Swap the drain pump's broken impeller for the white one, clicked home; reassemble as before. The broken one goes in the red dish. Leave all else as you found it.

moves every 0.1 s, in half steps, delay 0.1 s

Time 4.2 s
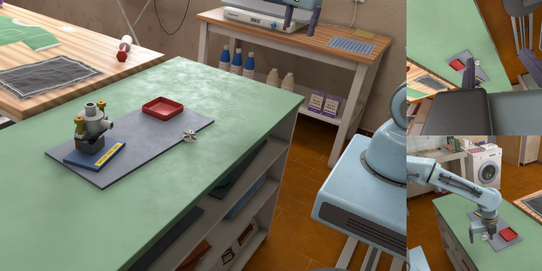C532 R563572521498600500562501422072e605485460

hold
B500504500
B500513500
B500525500
B500537500
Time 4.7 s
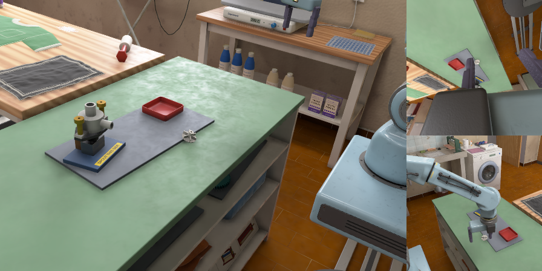C532 R561572518498600500562501422072e603485458

B500547499
B501555499
B501561500
B500562500
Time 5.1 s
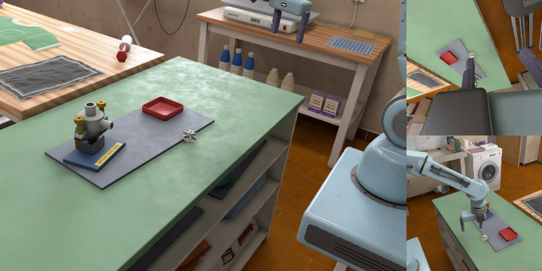C532 R549572501498600500562501422072e593485442

B500561499
B500557499
B500552500
B500542500
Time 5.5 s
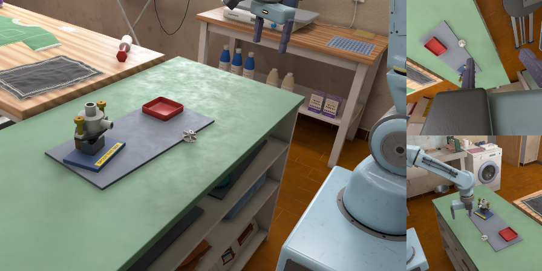C532 R537572481498600500562501421072e579485419

B500530500
B500518500
hold
hold
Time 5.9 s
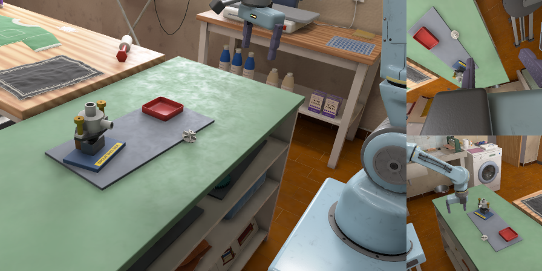C532 R529572468498600500562501421072e571485407

hold
hold
hold
hold
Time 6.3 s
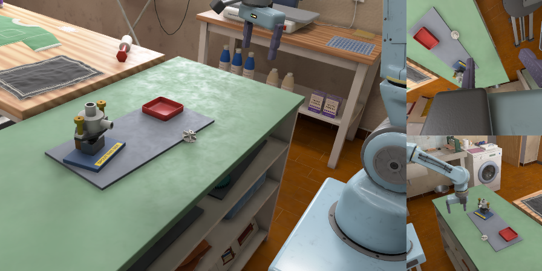C532 R529572469498600500562501421072e571485407

R479498499500512500460
R456498500500524500460
R430504503500536500460
R414510503500548500467
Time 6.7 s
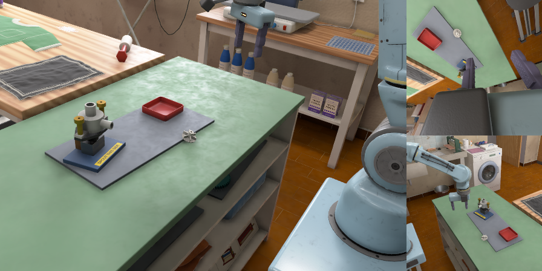C532 R523572469498600500552501414054e568486408

R405518500499554498500
R403524499500554500500
R406528502500554500500
R408530501500554500500
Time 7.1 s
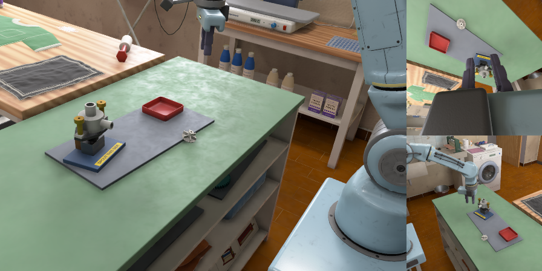C532 R505575469499600500519501402027e554491412

R405534500500554500500
R408536501500554500500
R409538502500554500500
R409538502501554502500
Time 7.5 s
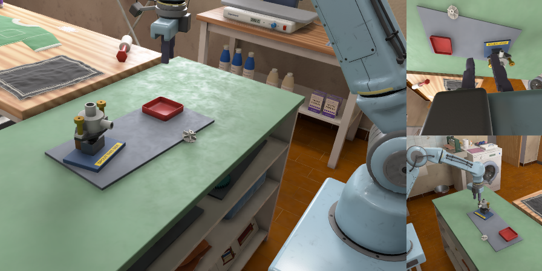C532 R482583468501600500474500404027e537501414

R413538501501552502500
R422536502500548500500
R437530502498538501500
R457520501500526503500
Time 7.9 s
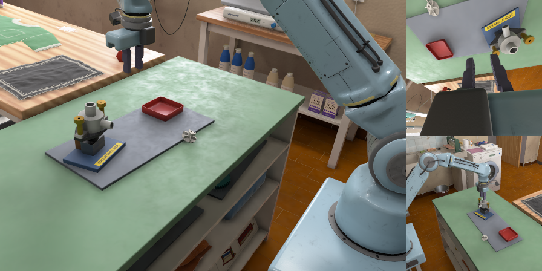C532 R464592468501600500440500420027e522514414

R480508501501514502500
hold
hold
hold
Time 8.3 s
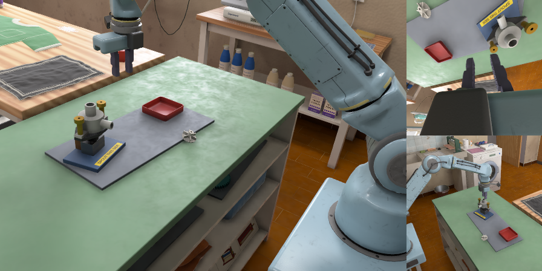C532 R460594468500600500433500426027e517519415

hold
hold
R501500502
hold
R501500502
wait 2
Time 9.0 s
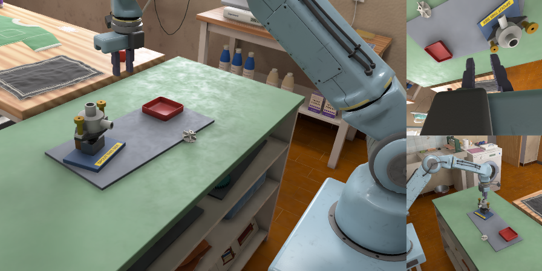C532 R460593468500600500433500425027e517519415

R480508501
R459518500
R444544501
R446564503
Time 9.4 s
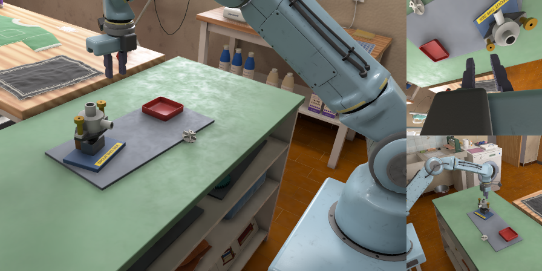C532 R455596468500600500433500426027e515523416

R458562503
R473546502
R489520499
hold
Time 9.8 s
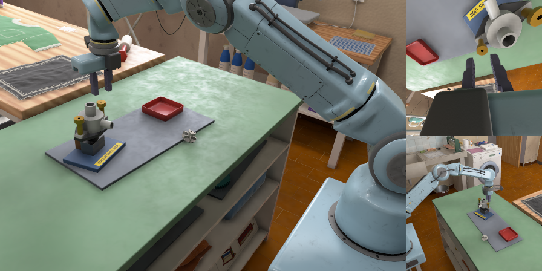C532 R447608469500600500433500426027e508535419

R500500500
hold
R500502500
R500510500
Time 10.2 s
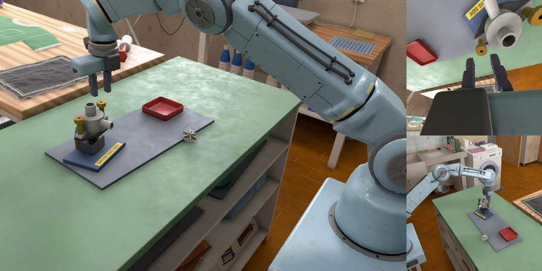C532 R447608469500600500433500426027e507535419

R500520500
R500526500
R500524500
R499524498
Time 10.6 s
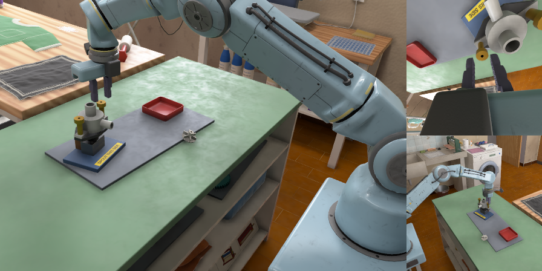C532 R447612469500600500433500426027e507537419

R497522497
R497514497
hold
hold
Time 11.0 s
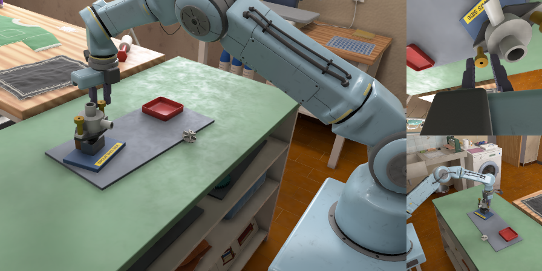C532 R446616468500600500433500426027e506538419

hold
R498500501500498500488
R497500500500492500500
R497500500500472500500
R497500503500448500500
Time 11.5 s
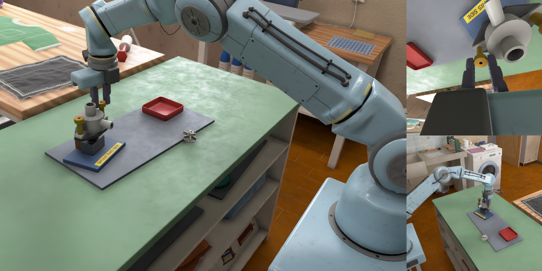C532 R446616468500600500435500424022e506539419

R494500502500422500500
R491500502499402498500
R493500501499396498490
R492500499500394500500e513500528
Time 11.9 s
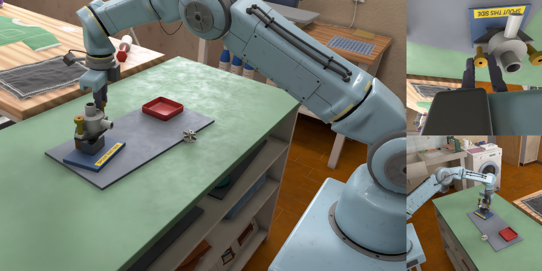C532 R444616469500600500494500400022e507539423

R492500496500396500500
R493502495499394498500
R495502494499392498500
R495502494499392498500
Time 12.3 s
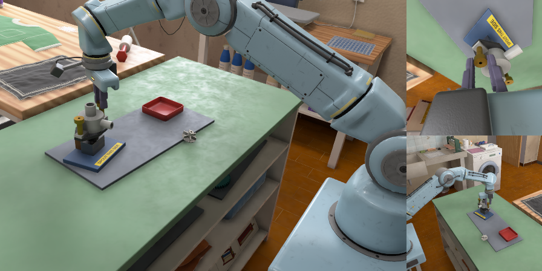C532 R442616468500600500567500426022e509539428

R496502493499394498500
R498502491499394498500
R500502490499394498500
R502502490499392498500
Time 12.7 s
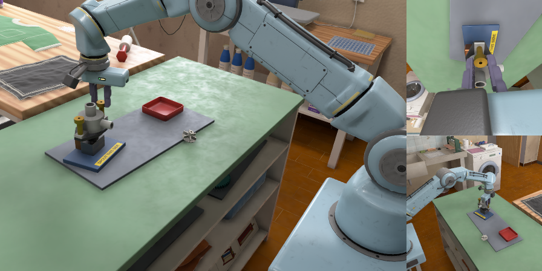C532 R442616466500600500600500497022e511539431

R504502492499394498500
R505502493500394497500
R506502492502394499500
R508502494502392499500e516496523
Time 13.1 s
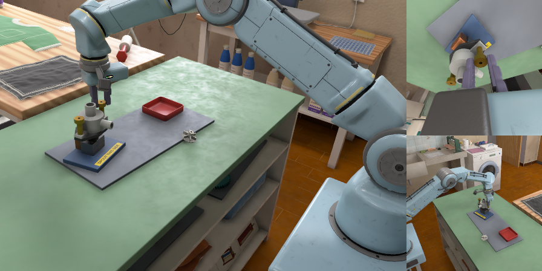C532 R442616464500600500579500562022e513538435

R507502496502392499500
R509502498502392499500
R510502500502392499500
R508502501502392499500
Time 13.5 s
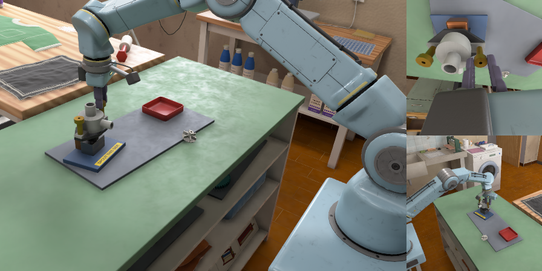C532 R444616464500600500510500599022e517537439

R507502502502394499500
R507502505500394500500
R507502505500394500500
R505502506500396500500
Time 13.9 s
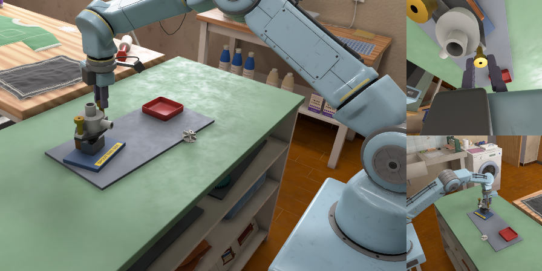C532 R446616464500600500436500577022e520537443

R502502506500398500500
R501502507500398500500
R499502506500396500500e514524533
R497502505499396498500e518544547
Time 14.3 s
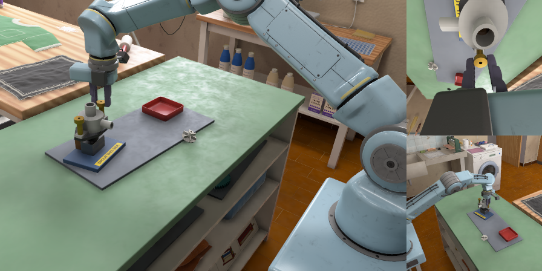C532 R447616467500600500400500501022e522539447

R497502505499410498500e513538535
R497502503499430498500
R497502500499458498500
R497502497499484498500
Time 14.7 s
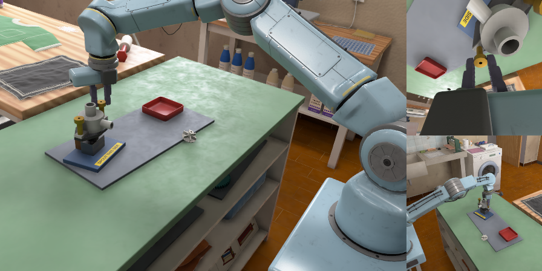C532 R447616468500600500415500447021e525545454

hold
hold
R500502497499502498510
R503502497499508498506
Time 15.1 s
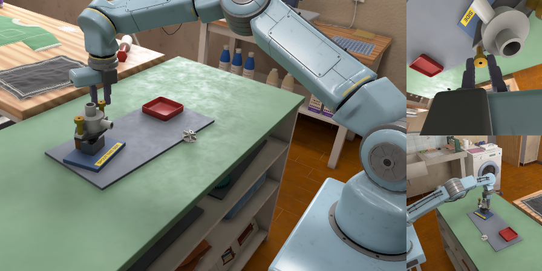C532 R446616468500600500419500441021e525545454

R505502496499530498500
R506502495500554500500
R505500493500578500500e498474481
R505500491500596500500e483460457
